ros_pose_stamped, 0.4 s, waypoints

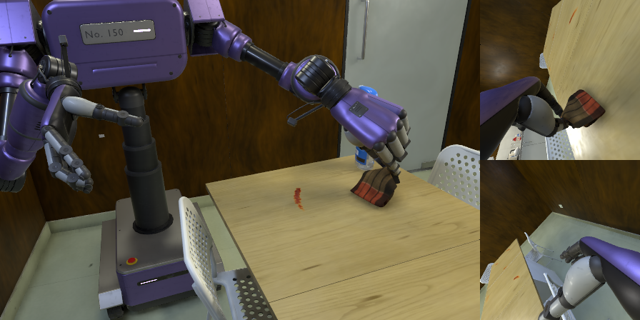R 757 -70 977, 55 74 -39, 64 -68 -37, 168, tips 26 -19 216, 37 182 218, 7 183 219, -22 184 213, -49 181 180. L 890 666 837, 0 61 -79, -100 -3 -2, 0, tips 27 -66 218, 30 -95 221, 11 -79 110, -18 -75 98, -39 -74 89. Camera 1632 -2 1272, -88 26 -40, 31 95 -6
right_pose: {position: {x: 0.7573, y: -0.0696, z: 0.9774}, orientation: {x: -0.807, y: -0.211, z: -0.432, w: 0.342}}
right_gripper: {position: 0.1680}
right_thumb: {thumb_x: 0.0263, thumb_y: -0.0186, thumb_z: 0.2162}
right_index: {index_x: 0.0368, index_y: 0.1824, index_z: 0.2183}
right_middle: {middle_x: 0.0070, middle_y: 0.1831, middle_z: 0.2193}
right_ring: {ring_x: -0.0219, ring_y: 0.1838, ring_z: 0.2128}
right_little: {little_x: -0.0491, little_y: 0.1808, little_z: 0.1800}
left_pose: {position: {x: 0.8903, y: 0.6656, z: 0.8370}, orientation: {x: -0.682, y: 0.656, z: 0.225, w: 0.232}}
left_gripper: {position: 0.0000}
left_thumb: {thumb_x: 0.0274, thumb_y: -0.0665, thumb_z: 0.2182}
left_index: {index_x: 0.0297, index_y: -0.0953, index_z: 0.2211}
left_middle: {middle_x: 0.0112, middle_y: -0.0787, middle_z: 0.1097}
left_ring: {ring_x: -0.0178, ring_y: -0.0748, ring_z: 0.0978}
left_little: {little_x: -0.0385, little_y: -0.0737, little_z: 0.0889}

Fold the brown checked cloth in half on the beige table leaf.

right_pose: {position: {x: 0.7574, y: -0.0695, z: 0.9773}, orientation: {x: -0.807, y: -0.211, z: -0.432, w: 0.342}}
right_thumb: {thumb_x: 0.0261, thumb_y: -0.0185, thumb_z: 0.2162}
right_index: {index_x: 0.0369, index_y: 0.1823, index_z: 0.2183}
right_middle: {middle_x: 0.0069, middle_y: 0.1831, middle_z: 0.2193}
right_little: {little_x: -0.0491, little_y: 0.1807, little_z: 0.1800}
left_pose: {position: {x: 0.8901, y: 0.6653, z: 0.8368}, orientation: {x: -0.682, y: 0.657, z: 0.225, w: 0.232}}
left_thumb: {thumb_x: 0.0305, thumb_y: -0.1038, thumb_z: 0.2036}
left_index: {index_x: 0.0361, index_y: -0.0558, index_z: 0.2040}
left_middle: {middle_x: 0.0113, middle_y: -0.0787, middle_z: 0.1096}
left_ring: {ring_x: -0.0174, ring_y: -0.0750, ring_z: 0.0976}
left_little: {little_x: -0.0376, little_y: -0.0736, little_z: 0.0889}
